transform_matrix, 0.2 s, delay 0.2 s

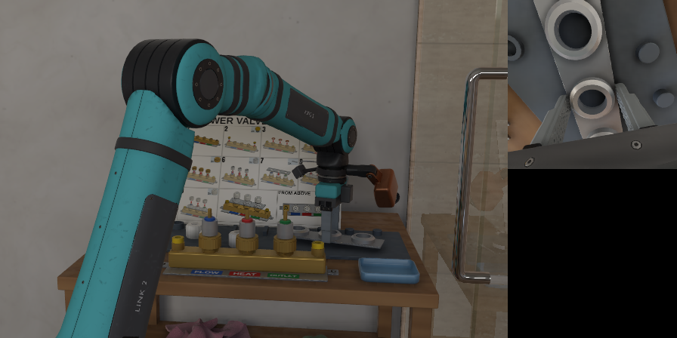R 657 -495 31, 0 1 -100, 88 -48 -1, 57. Camera -603 -155 421, 97 -13 -19, -13 -99 1
matrix: 0.480 0.877 -0.003 0.657 0.877 -0.480 0.005 -0.495 0.003 -0.005 -1.000 0.031; gripper: 0.057

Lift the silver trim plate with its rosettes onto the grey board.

matrix: 0.480 0.877 -0.002 0.658 0.877 -0.480 0.004 -0.496 0.002 -0.004 -1.000 0.022; gripper: 0.044
